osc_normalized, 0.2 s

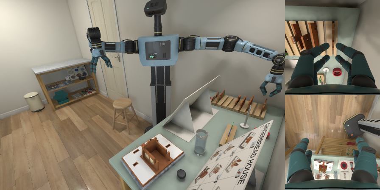R 382 -359 364, 0 0 -100, -86 50 0, 112, tips 19 -66 131, 19 66 131, -19 66 131, -19 -66 131. L 291 729 147, 0 -1 -100, 56 83 -1, 14, tips 19 15 131, 19 -15 131, -19 -15 131, -19 16 131. Base. Camera 1229 119 606, -87 -21 -45, -20 98 -8

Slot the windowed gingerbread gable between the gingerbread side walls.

[0.000, 0.000, 0.000, 0.000, 0.000, 0.000, -1.00, 0.000, 0.000, 0.000, 0.000, 0.000, 0.000, 0.000, 0.000, 0.000, 0.000, 0.000, 0.000, -0.015, 0.019, -0.057, 0.000, 0.000, 0.000, 0.75, 0.000, 0.000, 0.000, 0.000, 0.000, 0.000, 0.000, 0.000, 0.000, 0.000, 0.000, 0.000, 0.000, 0.000, 0.000]
